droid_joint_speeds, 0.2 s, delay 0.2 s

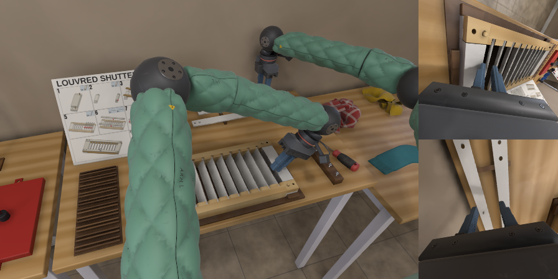R joints 99 34 -103 65 -80 86 118, 997 -309 108, 0 1 -100, -100 -3 0, 47. L joints 109 -5 -113 95 109 -99 92, 610 -184 64, 0 57 -82, 1 82 57, 14. Torso joints 599. Base. Camera 139 193 736, 68 -21 -70, -29 -96 1

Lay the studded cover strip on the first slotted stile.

[0.00, 0.00, 0.00, 0.00, 0.00, 0.00, 0.00, 0.57, 0.07, 0.10, 0.08, 0.02, 0.15, -0.05, 0.11, 0.87, 0.000, 0.000, 0.000, 0.00]
